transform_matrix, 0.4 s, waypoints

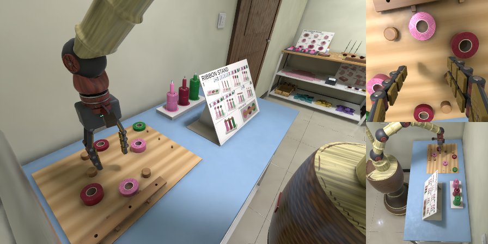R 663 214 882, -1 -1 -100, 23 97 -1, 70. Base. Camera 288 416 1262, 44 -70 -55, -83 -56 5
matrix: -0.974 0.228 -0.008 0.663 0.228 0.974 -0.012 0.214 0.005 -0.013 -1.000 0.882; gripper: 0.070
base: 0.000 0.000 0.000

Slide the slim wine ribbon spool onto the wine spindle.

matrix: -0.974 0.227 -0.005 0.651 0.227 0.974 -0.003 0.304 0.004 -0.004 -1.000 0.861
